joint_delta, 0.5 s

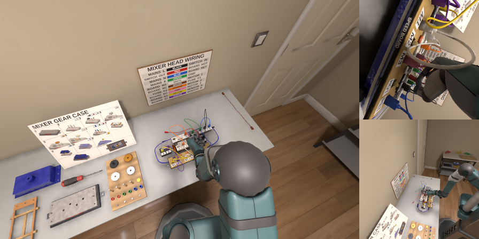R joints -88 52 124 -66 -77, 109 564 125, 61 68 -41, -75 65 -4, 0, tips 18 44 107, 19 55 108, 6 46 62. Torso joints 738. Base. Head 82 58. Camera -51 241 855, 7 52 -85, 99 -14 0

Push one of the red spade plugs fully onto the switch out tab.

R500503500497500500t506527476i506476479m500500500 B500500500
